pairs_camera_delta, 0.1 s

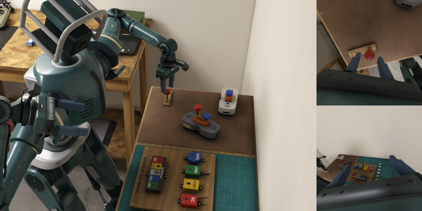R -205 36 1100, 94 12 33, 22 53 -82, 110. L 41 -82 1868, -1 79 61, -62 47 -62, 48. Base. Camera 1162, 1 -79 -61

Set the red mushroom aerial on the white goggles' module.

R: position x=+0 y=+0 z=+0 | L: position x=+0 y=+15 z=+12 rotation rx=-0.2 ry=-0.1 rz=+0.1 | base forward=+0 left=+0 turn_left=+0.0
